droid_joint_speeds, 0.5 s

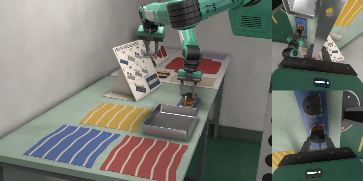R joints 78 1 -134 108 -121 54 -154, 321 22 75, 0 1 -100, -99 -11 0, 49. L joints 56 69 -71 126 -91 58 -32, 453 218 309, 8 -53 -84, 99 15 0, 30. Torso joints 842. Base. Camera -164 1933 614, 36 -90 -26, -92 -38 6

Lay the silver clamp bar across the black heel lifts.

[-0.04, -0.02, -0.02, -0.04, -0.02, -0.01, 0.01, 0.66, 0.00, 0.00, 0.00, 0.00, 0.00, 0.00, 0.00, 0.89, 0.000, 0.000, 0.000, 0.000]
